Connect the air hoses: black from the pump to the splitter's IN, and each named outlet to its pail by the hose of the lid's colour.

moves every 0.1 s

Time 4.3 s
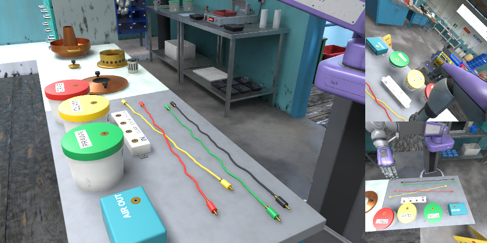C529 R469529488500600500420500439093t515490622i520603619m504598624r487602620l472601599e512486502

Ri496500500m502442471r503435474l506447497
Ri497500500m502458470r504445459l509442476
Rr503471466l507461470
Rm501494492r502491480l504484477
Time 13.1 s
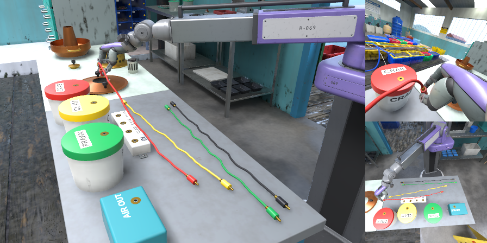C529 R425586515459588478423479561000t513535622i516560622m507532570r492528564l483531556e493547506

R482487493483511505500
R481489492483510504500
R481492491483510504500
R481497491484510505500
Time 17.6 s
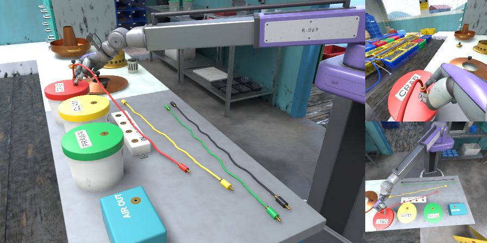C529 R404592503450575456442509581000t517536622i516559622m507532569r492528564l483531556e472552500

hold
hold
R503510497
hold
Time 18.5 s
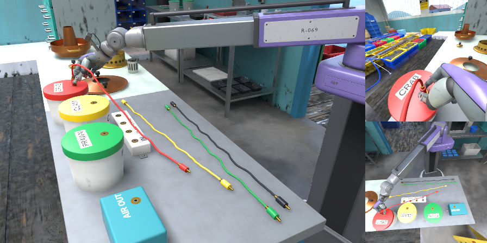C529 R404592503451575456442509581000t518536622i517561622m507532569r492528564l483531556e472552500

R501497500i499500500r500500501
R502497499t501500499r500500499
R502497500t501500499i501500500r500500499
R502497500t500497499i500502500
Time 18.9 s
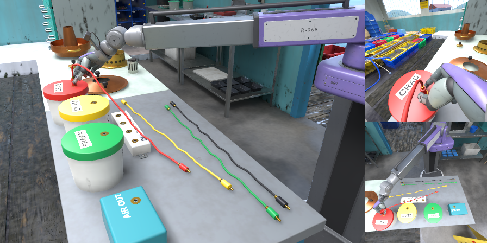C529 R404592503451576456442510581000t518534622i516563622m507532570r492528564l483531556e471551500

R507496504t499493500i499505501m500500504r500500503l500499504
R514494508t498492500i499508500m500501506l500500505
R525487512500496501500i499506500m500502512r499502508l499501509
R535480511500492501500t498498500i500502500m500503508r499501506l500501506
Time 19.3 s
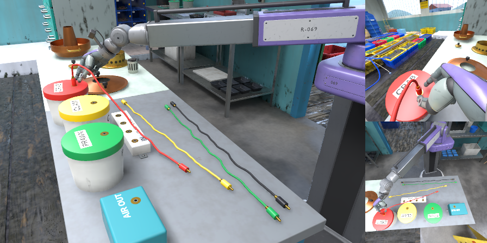C529 R407590505452576456442510581009t517527622i515569623m507532574r493528568l483531560e476549502

R545483500500486501500i500499500m500501504l500500506
R551492487499482501500m499501503r500501503l500500505
R552502476499480501500m499501503r500501503l500501506
R551507471499479501500r500501503l500502504
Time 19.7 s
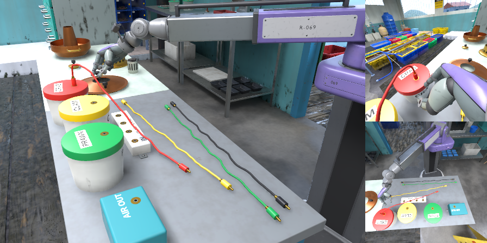C529 R427586502461575446425509566011t515526622i515569623m506535582r492530576l482531568e493546507

R548510466499478501500m500501503r499501502l500501502
R547511464499478501500m500501503l500501501
R545512462499478501500
R544513461498478501500m500501502
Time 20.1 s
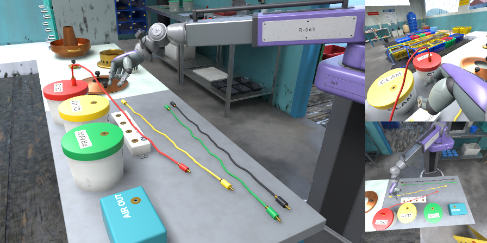C529 R445590488476574437410508543012t515526622i515569623m506536586r491531578l481532570e508550504

R542513460498478501500
R541514458498478501500
R540515457499478501500
R539515456499478501500
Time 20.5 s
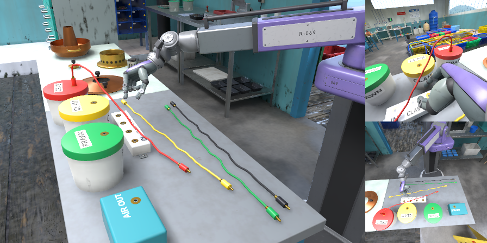C529 R461595472493572431401506516012t515526622i515569623m506536587r491531578l481532570e517556500

R538516456499478501500
R537516455499478501500
R536516454499478501500
R535517453499478501500
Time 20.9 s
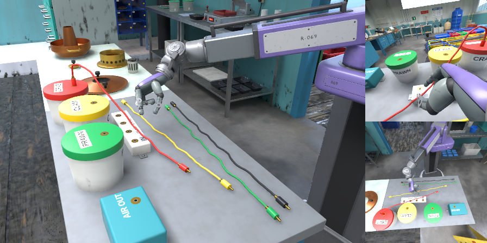C529 R476601455511572431401504488012t515526622i515569623m506537587r491531578l481532570e522561492

R534518452498478501500
R533519453499478500500
R533519452499478500500
R532520451499478501500
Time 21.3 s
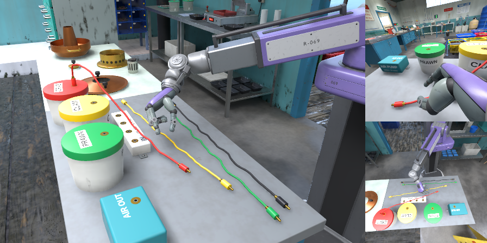C529 R490608437530571436408502460012t515526622i515569623m506537587r491531578l481532570e524568481

R530522453499479501500
R528524456499480501500
R521522467499484500500
R513518479499489500500
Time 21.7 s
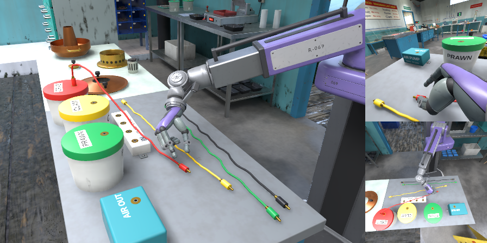C529 R501616421544571445421500438012t515526622i515569623m506537587r491531578l481532570e523575469

R505511491
R502504497500498500500
hold
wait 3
R500500500
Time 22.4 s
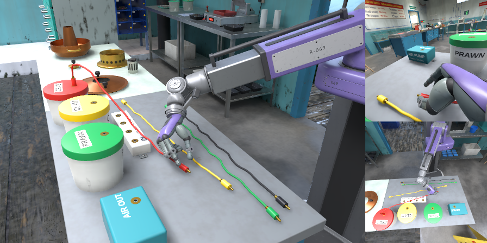C529 R502619419546571447425500434012t515526622i515569623m506537587r491531578l481532570e522578467

R500501501
hold
R500500501
R500499500
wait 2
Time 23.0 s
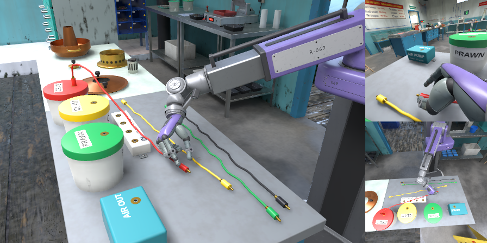C529 R502620419546571447425500434012t515526622i515569623m506537587r491531578l481532570e522578467

R500504500
R499509500
R498514501
R498515501t500501500i500496499
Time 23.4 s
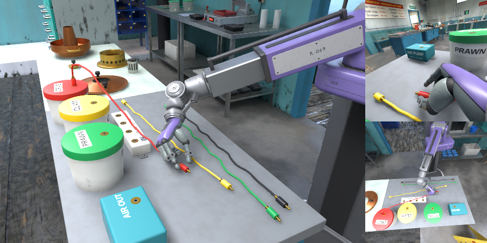C529 R501623419546571447425500434012t515526622i515569623m506537587r491531578l481532570e521581467

R498513501t500504500i501493499
R499510500i501495499
Rt500504500i500500501
R501503500t498503500
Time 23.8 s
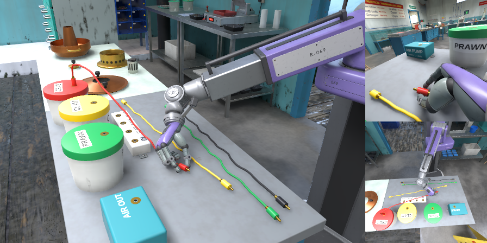C529 R501626419546571447425500434005t518530622i516563622m506537587r491531578l481532570e520584467

Rt497503500
Rt497504500i500499500
Rt497504500i500496499
Rt497504500
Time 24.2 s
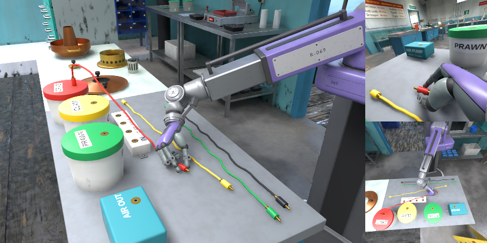C529 R501626419546571447425500434002t518532622i516562622m506537587r491531578l481532570e520584467

Rt497504500
Rt497501500i499505501
Rt498513495i501493498m500499498r500499498l501500499
Rt500525488i504479493m500498496r501499496l502499496
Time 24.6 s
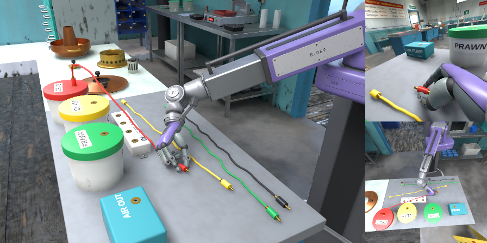C529 R501626419546571447425500434000t518535621i516562622m506536586r491531577l482532569e520584467

Rt501532483i505470488m500498496
Rm500498496r500499496l502499496
Rt501529485m500498496r500499496l501499496
Rt501530484i504469487m500499496r500499496l501499496
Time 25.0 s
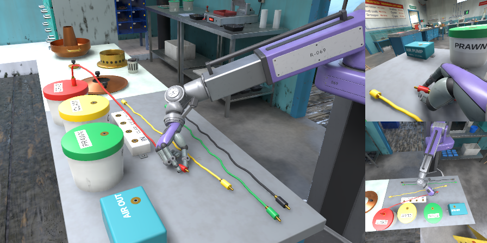C529 R501627419546571447425500434000t518537621i517561622m506533581r492530573l483531564e520584467

Rt502531484i505468486m501499496r500499496l501500496
R500499500501500501500t502532483m501499496r500499496l501500496
R498495500503499503500i506467486m500499496r500499496
R493488501505498507500m500499496r500499496l500500497
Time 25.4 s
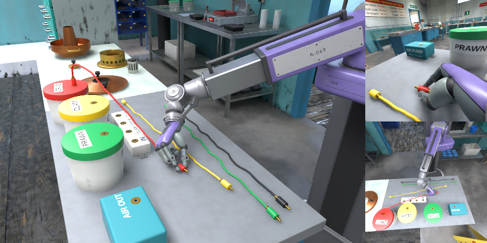C529 R500626419545573449425499434000t518538621i516562622m507532576r492529568l484531559e520583467

R487481503507496512500t502529486i506470488m500499496r500500496
R482477507509495515500t500522491i504478493m500499496r500500496l500500498
R480477510510495517500t499516494i503484495m500500496r500500496l500500498
R479479513511495517500
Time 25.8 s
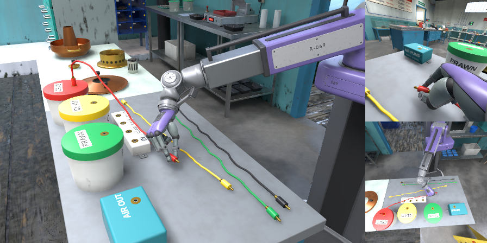C529 R493618422532586460430493429000t517537622i517562622m507532571r492528564l483531556e518573465

R479481516511495517500i501484495m500501498l501500500
R479483518511495517500
R480485520510495518500
R480486521510495518500
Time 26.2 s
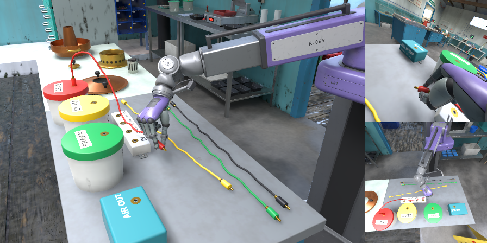C529 R484612430513596475438488423000t516537622i516562622m507532569r492528564l483531556e517564466

R480487522511495518500
R481488522511494517500
R482490523511494517500
R482491524511495517500
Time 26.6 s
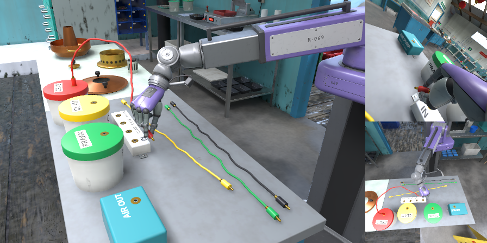C529 R476608439492599490447487416000t516537622i516562622m507532569r492528564l483531556e516558470

R482492525511495518500
R483492525510495518500
R483494526510495517500
R483495526511495517500
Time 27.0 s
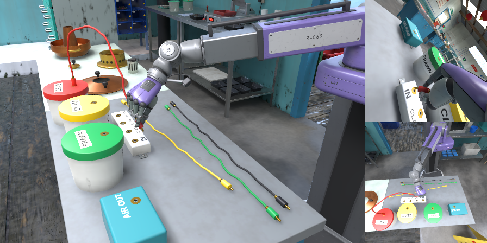C529 R469606448472596500455487412000t516537622i516562622m507532569r492528564l483531556e517556474

R483496527511495517500
R484497527511495518500
R484498527511495518500
R484500527511495518500
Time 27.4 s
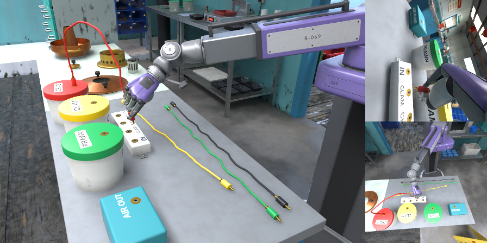C529 R461605459450586511464491407000t516537622i516562622m507532569r492528564l483531556e518558479

R484502527511495517500
R484505527510495517500
R484508527510495517500
R487509521509496514500
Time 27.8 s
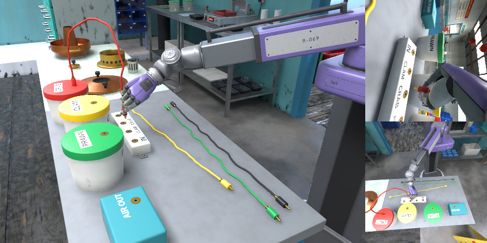C529 R453606471429568518473497404000t516537622i516562622m507532569r492528564l483531556e518563486

R492510513507497511500
R496508506504498507500
R499504502502499503500
hold
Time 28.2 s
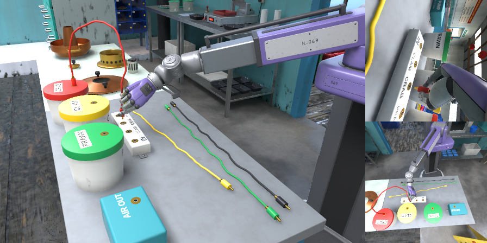C529 R451609474423561519475500403000t516537622i516562622m507532569r492528564l483531556e518569488

hold
hold
hold
hold
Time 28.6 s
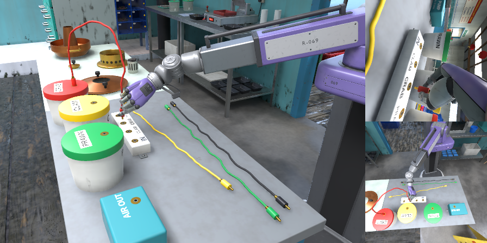C529 R451609473424562520475500403000t516537622i516562622m507532569r492528564l483531556e518568488

R501499499
hold
hold
hold
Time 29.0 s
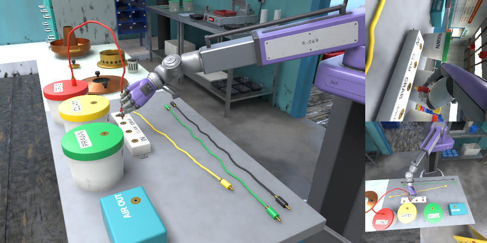C529 R451609473424562520475500403000t516537622i516562622m507532569r492528564l483531556e518568488

R500502501499500498500
R500505502499500497500
R499507502499500497500
R500508501500500498500
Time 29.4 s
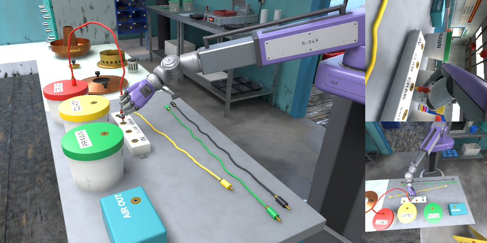C529 R451611474426564519475500403000t516537622i516562622m507532569r492528564l483531556e517569488

R500507500
R501506500
R500505501
R500505501
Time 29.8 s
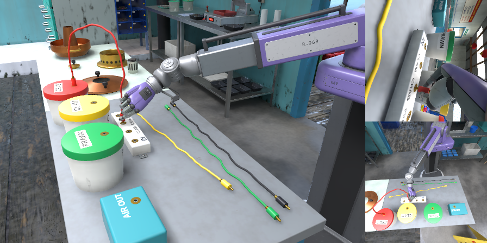C529 R451614474426565519475500403000t516537622i516562622m507532569r492528564l483531556e517571488

R500506501t501519493i502482495
R500507502t502522491i503478493r499501499l500500501
R499507502t503524489i504475492
R499507502t504527486i505471489
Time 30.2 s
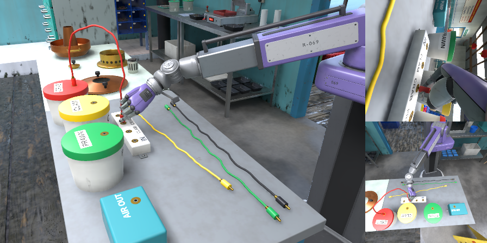C529 R451615474426564519475500403000t514538622i520563623m507532569r492529564l483531556e516573489

Rt505529484i505468487
R500504502500500499500t506532482i501465484
hold
Ri506465485
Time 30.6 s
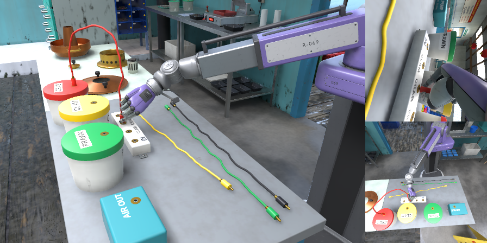C529 R451616474426565518475500403000t512539621i517563622m507532569r492529564l483531556e516573489

hold
hold
hold
hold
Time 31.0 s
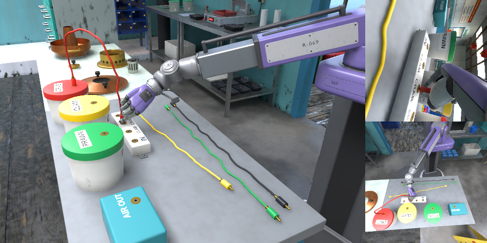C529 R451616474426565518476500403000t512539621i516563622m507532569r492529564l483531556e516573489

hold
hold
hold
R500500501t508531483i506466486m500500501r500500499l500500501
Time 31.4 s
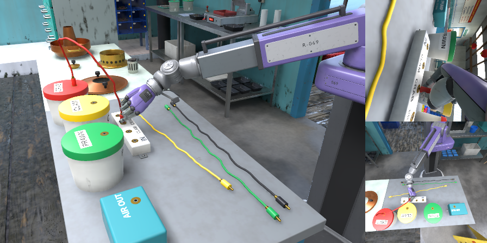C529 R451616474426565518476500403000t512539621i516563622m507532569r492529564l483531556e516573489

R500498499t506520490i504476492m500500503r500500503l501500502
R500498499t504502498i501493499m500502511r500501506l500501507
R501498500t502491500i497503500m500502513r500502512l500501509
Rt501490501i493504500m500503509l500501508
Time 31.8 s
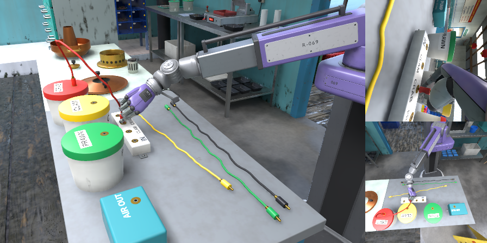C529 R451615474426565519475500403000t514535621i518563623m507534579r492530571l483531562e516572489

R501498501t502491501i496504500m499503508l500501507
Rt501496500r499501503l499502509
Rl499502508
Rt500501500i500499500l499502506
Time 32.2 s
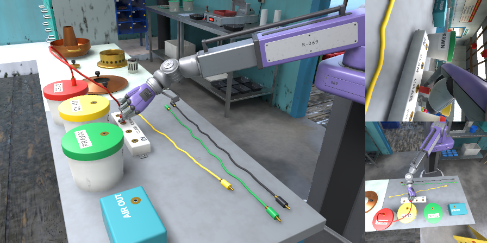C529 R451615474426565519475500403009t515528622i515567623m506536587r491532579l481533572e517572489

hold
hold
R500498499l501501501
R499494499499500498500
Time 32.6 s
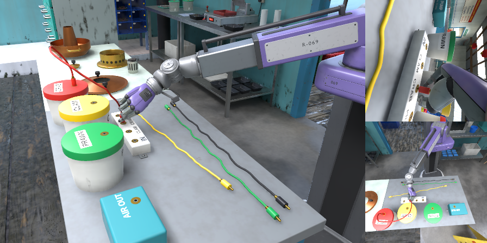C529 R451614474427565519475500403008t515529622i515566623m506537587r491532579l481533573e516572489

R499488498499500496500t499502500i500498500l502500499
R498485498499500495500t500505500i501495499l501499498
R499485498499500495500t500505500i501495499
R499490499t500504500i500497500r500500499
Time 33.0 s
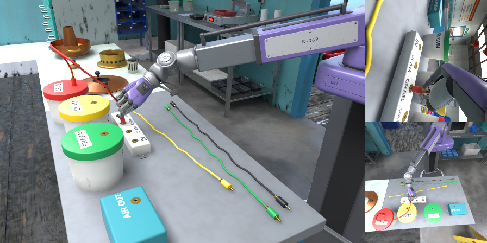C529 R451610473431570518475500403001t515533622i516561622m506537587r491531578l481532571e514567488

Ri500502501l501500499
hold
Rt500501500i500499500
Rt500503498i500496499
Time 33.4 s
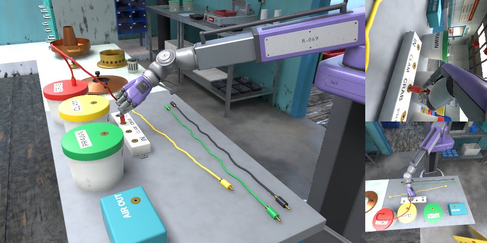C529 R450609473431570518475500403000t515535622i516562622m506537587r491531578l481532571e514565488

Rt501512496i501488497m500499497r500499497l502500498
Rt500499500i500499500m501500500r500499500l501500500
Rt501507498i501494499m500499499r500500499l501500499
Rt502518492i503482494m500498496r500499496l501500497
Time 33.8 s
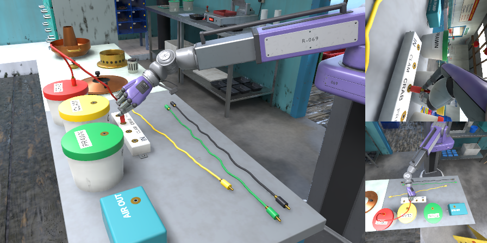C529 R451609473431570518475500403000t515538621i516558621m506536586r491531577l482532570e514565488

Rt503523489i504477491l502499496
Rt502518493i503483494m500498496r500499496
Rt501515495i502486495m500498496r500499496l502500496
Rt501513496i502488496m501499496r500499496l502500496
